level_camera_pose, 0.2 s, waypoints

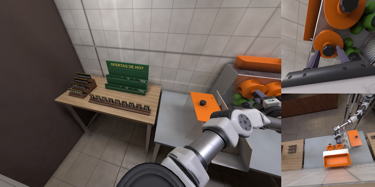R 725 389 434, 27 2 96, 52 84 -16, 53. Base. Camera 714, 0 65 76, 100 0 0
R681597358527502596552584484053 B500500500

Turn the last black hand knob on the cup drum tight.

R681597358526502597567572481053
